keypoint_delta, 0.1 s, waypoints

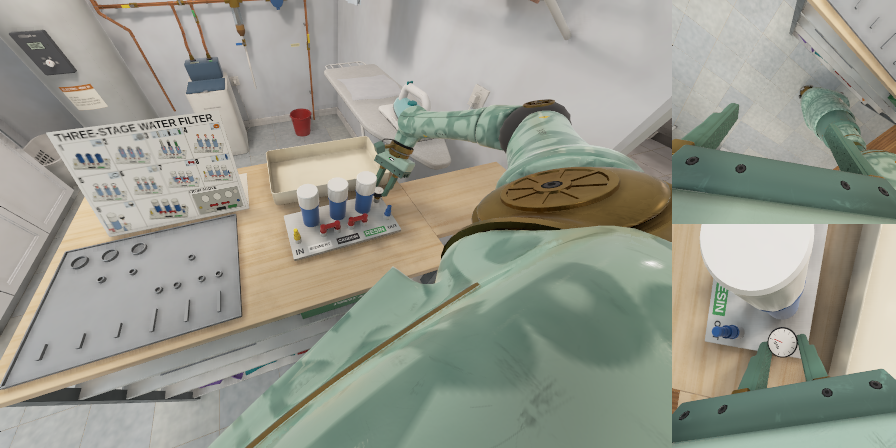R 146 511 538, -32 91 -26, -63 0 77, 34. L -527 242 -196, 0 100 0, 73 0 69, 110. Base. Head -43 52. Camera 576, 0 79 61, 100 0 0

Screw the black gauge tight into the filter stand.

R501500500476500526520500473 L500500500 B500500500 E504500
